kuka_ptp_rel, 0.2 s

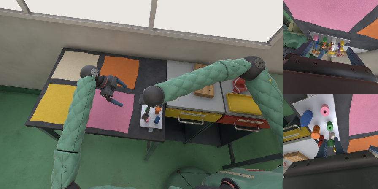R joints 108 -11 -88 92 -90 98 -60, 562 379 959, 32 -11 -94, 31 95 0, 23. L joints 95 81 -83 99 138 -98 -81, 632 516 963, -22 -67 -70, 95 -31 0, 110. Torso joints 453. Base. Camera 196 549 1709, 49 -16 -86, -19 -98 7

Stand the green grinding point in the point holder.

R: PTP_REL {A1 -0.17, A2 -0.38, A3 -0.20, A4 -0.17, A5 -0.16, A6 -0.16, A7 0.20}
R: GRIP(18.9)
